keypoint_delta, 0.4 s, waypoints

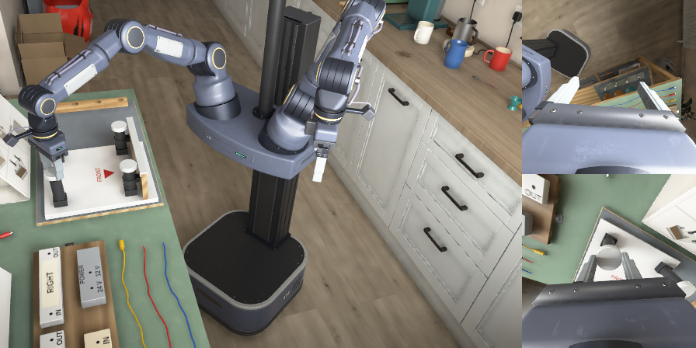R -495 890 1046, -1 100 1, -78 -1 62, 46. L 199 683 908, 0 100 0, -13 0 -99, 110. Base. Camera 1879, 6 63 78, 100 -9 0

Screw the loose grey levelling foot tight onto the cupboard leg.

R499501501449499478555501519 L500500500499500500500500500 B500500500
